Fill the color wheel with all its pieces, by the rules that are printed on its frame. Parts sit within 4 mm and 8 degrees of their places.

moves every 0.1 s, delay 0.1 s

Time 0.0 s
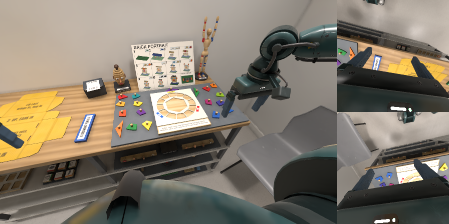C545 R561578327500600500404500474110e619508282 L387575289500600501403500475110e368532217

hold
B501498503
B505494511
B510487522
B515481532
B520475541
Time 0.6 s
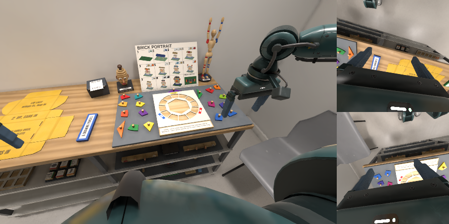C545 R562578327500600500404500474110e620508280 L387575289500600501403500475110e367532218

B523471549
B526468555
B528467558
B528466559
B527467558
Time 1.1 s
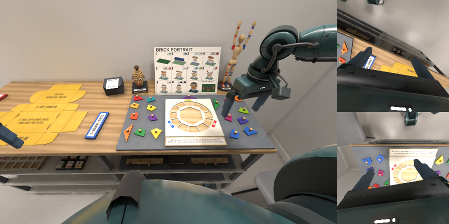C545 R561578327500600500404500474110e619508278 L387575289500600501403500474110e366532218

B526468555
B524471549
B520475542
B516481534
B511486524
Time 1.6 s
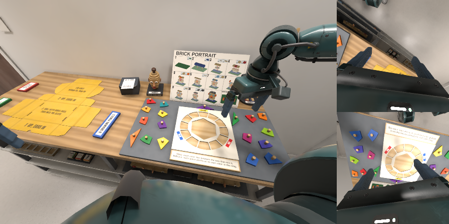C545 R561578327500600499404500474110e619508279 L387575289500600501403500475110e367532217

B505493513
hold
hold
hold
hold
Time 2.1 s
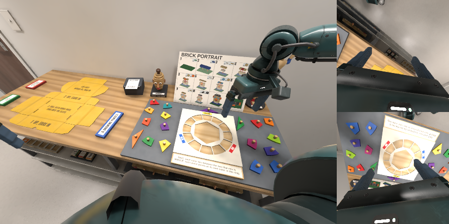C545 R562578327500600500404500474110e620508282 L387575289500600501403500474110e368532217

hold
hold
hold
R501500501500501500500
R504500502500503500500
R509500505501506500500e502501496
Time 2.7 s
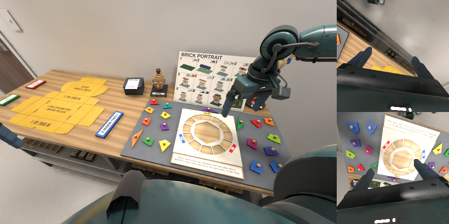C545 R562578327500600500403500475110e619508282 L387575289500600501403500474110e368532217

R514501507501509500500e503500493
R518501509502512500500e505501491
R523501510502515500500e506503490
R527502512502517501500e507504488
R531504512502519501500e507505487
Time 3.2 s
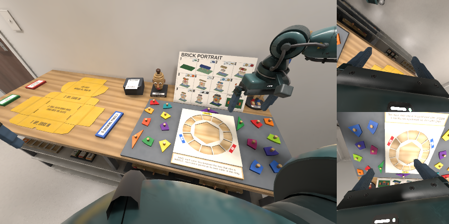C545 R571578332500600502400500495110e622509278 L387575289500600501403500475110e368532217

R535506511502521501500e508508486
R537508510502523501500e508509486
R539510508501524501500e508509486
R540511506501525501500e507510487
R540514504500525501500e508513487
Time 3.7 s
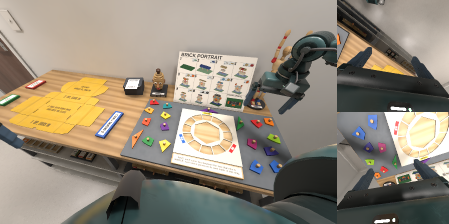C545 R590582338499600505407497536110e626513271 L387575289500600501403500474110e368532217

R539517502500524501500e507515489
R538520501500523501500e506514491
R536522499499523501500e506516492
R532522498499522501500e505516494
R529523497498520501500e504515495
